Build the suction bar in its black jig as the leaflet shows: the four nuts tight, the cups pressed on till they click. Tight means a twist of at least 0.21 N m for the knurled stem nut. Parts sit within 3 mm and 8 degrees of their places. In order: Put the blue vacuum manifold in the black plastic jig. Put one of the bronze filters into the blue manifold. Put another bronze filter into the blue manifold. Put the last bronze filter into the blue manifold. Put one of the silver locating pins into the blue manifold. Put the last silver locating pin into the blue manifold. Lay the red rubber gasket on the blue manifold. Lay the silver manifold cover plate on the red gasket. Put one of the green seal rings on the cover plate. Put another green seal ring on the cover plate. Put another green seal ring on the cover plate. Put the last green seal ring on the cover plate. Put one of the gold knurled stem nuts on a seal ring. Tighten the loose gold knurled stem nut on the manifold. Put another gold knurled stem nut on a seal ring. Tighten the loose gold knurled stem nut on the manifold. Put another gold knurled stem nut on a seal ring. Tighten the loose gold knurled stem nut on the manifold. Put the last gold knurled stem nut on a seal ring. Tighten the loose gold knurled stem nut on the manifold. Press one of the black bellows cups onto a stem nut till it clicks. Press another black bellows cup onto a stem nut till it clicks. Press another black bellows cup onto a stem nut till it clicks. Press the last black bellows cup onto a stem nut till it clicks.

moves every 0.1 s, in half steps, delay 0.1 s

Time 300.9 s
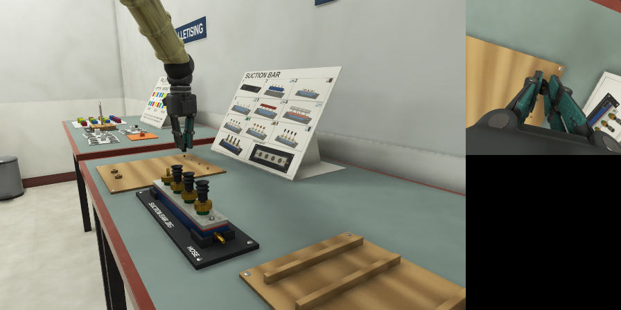C514 R461546486500600500585500552015e434429387

R504422435
R505444413
R505466401
R505482394e517438424
R507492390e520446423
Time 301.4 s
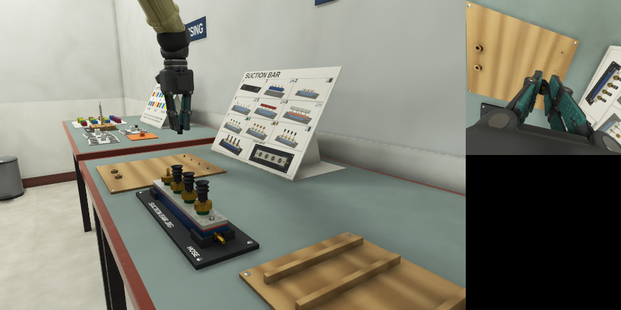C514 R463531465500600501585499552016e435408371

R508498388e515450428
R507500390e512454428
R506500392e509458429
R507500390e508460428
R506500387e509462426
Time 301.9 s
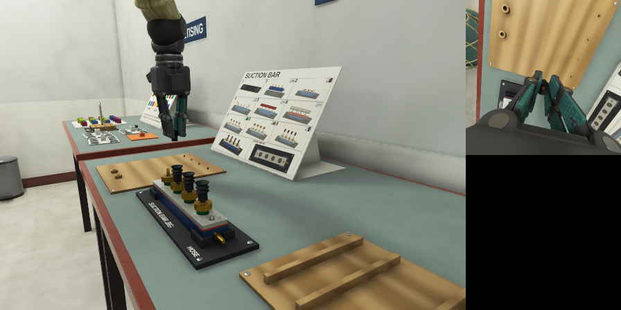C514 R464530434500600501585500552016e439394350

R505500389e506466427
R506500392e502470429
R506504404e502476438
R505508417e504482449
R503512439
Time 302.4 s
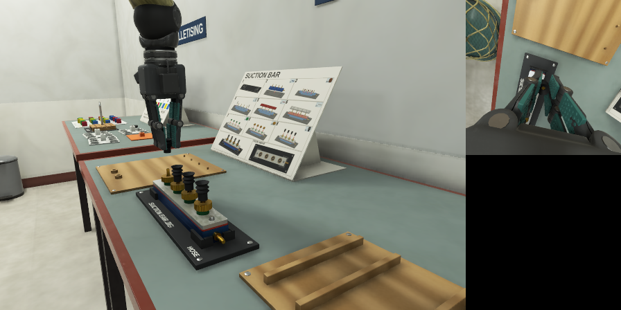C514 R466531406500600501585500552016e440385330

R502514462
R501512482
R500510496500500500500
R500508500
R500506500
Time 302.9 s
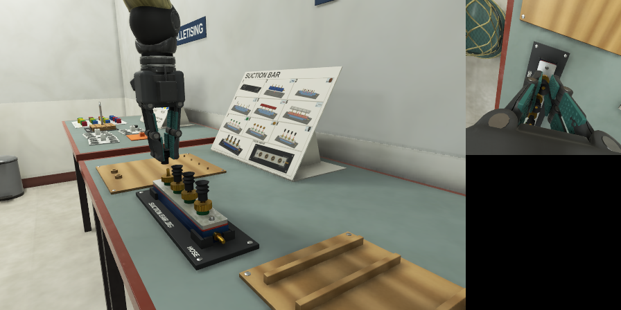C514 R466534398500600500585500552016e441384326

hold
R500502500
hold
hold
hold
hold
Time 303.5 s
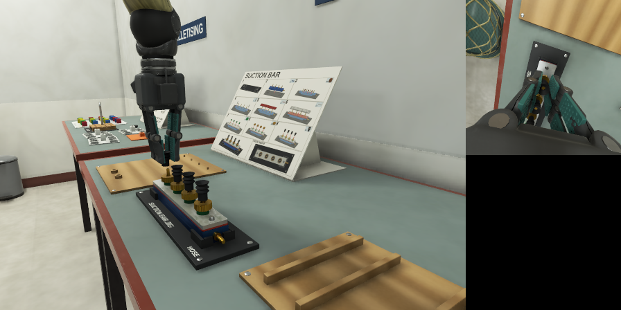C514 R466535398500600500585500552016e441384326

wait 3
R505500496
R510502492
R506504494
R501504498
R499504502
R499506502
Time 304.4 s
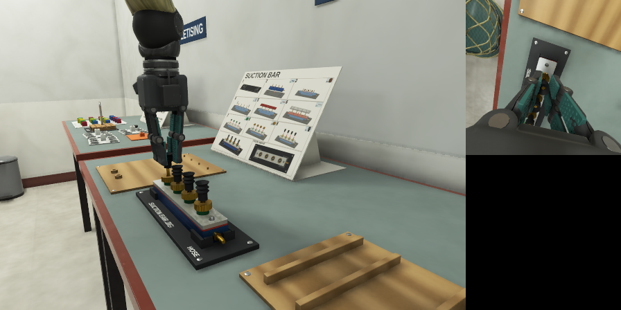C514 R468536397500600500585500552016e442385326

R500508500
R500508500
hold
R500502500
hold
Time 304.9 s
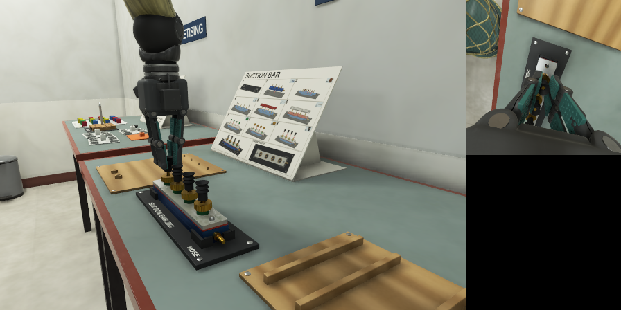C514 R468537397500600500585500552016e443386327

hold
R500506500
R500512500
R500516500
R500514500e507508504
R500514500
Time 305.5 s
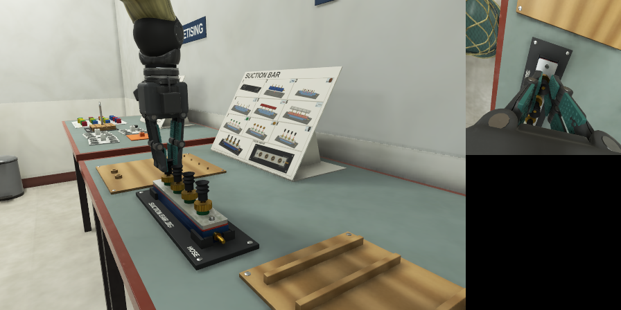C514 R468539397500600500585500552016e443386328

hold
hold
R500508500
R500502500500500500520
R500500500
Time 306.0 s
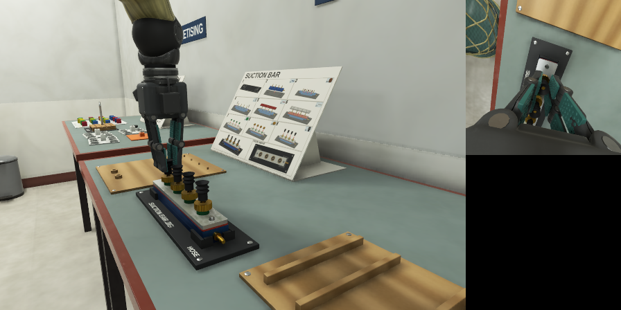C514 R468539397500600500585500552016e443386328

hold
hold
R500496500
R500482500
R498464499
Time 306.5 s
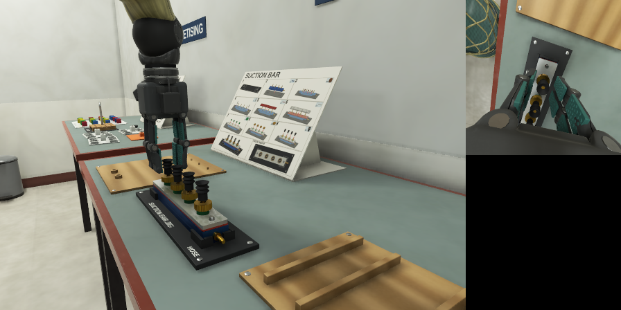C514 R468538397500600500585500552036e443386328

R494438499e485474459
R490418497
R478414490
R465420484e460460446
R463432485
